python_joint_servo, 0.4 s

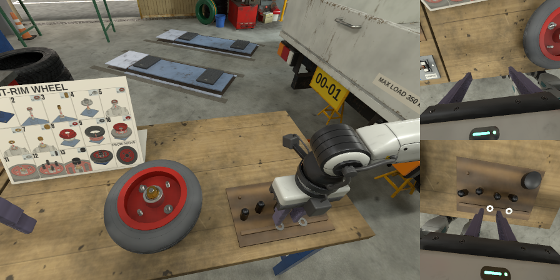R joints 103 61 -120 138 -100 73 -102, 297 -229 896, 0 0 -100, 0 -100 0, 35. L joints 115 85 -108 127 97 -95 43, 329 360 1003, 0 0 -100, 1 -100 0, 104. Torso joints 394. Base. Camera 149 -13 1364, 68 -11 -72, -16 -99 0
right.servo_j([1.799, 1.061, -2.100, 2.415, -1.750, 1.270, -1.786])
right.gripper.move(0.035)
left.servo_j([2.015, 1.480, -1.876, 2.221, 1.688, -1.654, 0.750])
left.gripper.move(0.104)
torso.move(0.394)
base.move(0.000, 0.000, 0.000)

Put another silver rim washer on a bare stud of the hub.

right.servo_j([1.692, 1.029, -2.143, 2.369, -1.877, 1.204, -1.757])
